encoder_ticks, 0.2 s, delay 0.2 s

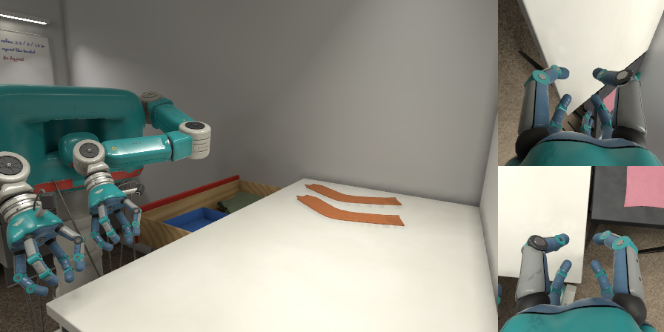R joints 85 60 -98 117 36 -52 -138, 528 -191 872, 65 16 -75, -34 -82 -47, 50, tips 0 -32 123, 32 0 123, 0 31 123, -31 0 124. L joints 78 11 -79 99 33 -96 -32, 457 -48 873, 67 1 -74, 51 72 47, 50, tips 0 32 123, 31 0 123, 0 -31 123, -31 0 123. Torso joints 406. Base. Camera 1088 -327 1177, -66 72 -21, 73 68 2
3010,2729,931,3384,2453,1455,481,50,0,-32,123,32,0,123,0,31,123,-31,0,124,2940,2177,1144,3174,2427,952,1681,50,0,32,123,31,0,123,0,-31,123,-31,0,123,406,0,0,2048

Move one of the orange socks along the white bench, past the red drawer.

3010,2731,932,3388,2451,1453,483,50,0,-32,123,31,0,123,0,31,123,-31,0,123,2941,2177,1144,3177,2427,949,1683,50,0,31,123,31,0,123,0,-31,123,-31,0,123,406,103,-1,2117
